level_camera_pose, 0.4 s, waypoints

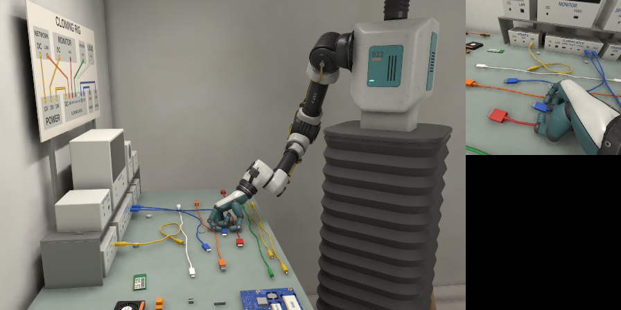R -24 471 1062, -1 86 -51, -100 0 2, 10, tips 18 29 106, 18 66 108, 6 43 72, -10 40 62, -22 40 57. Base. Camera 470, 0 21 98, 100 0 0
R494618516499586449400500502010t500500500i500500500m500500500r500500500l500500500 B500500500

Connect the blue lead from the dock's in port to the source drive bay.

R494619515499586449400500502011t500499500m500501502r500500503l500500502
